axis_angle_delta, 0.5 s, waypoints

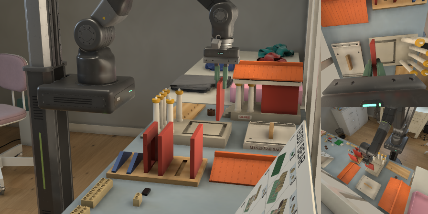R 548 -113 197, 0 0 -100, -100 -1 0, 11. Base. Camera 757 -1552 521, -27 93 -27, 96 27 -1

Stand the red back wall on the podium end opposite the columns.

position: 0.6 2.8 -4.5; rotation: -0.08 -0.54 -0.83 0.6; gripper: 0.0
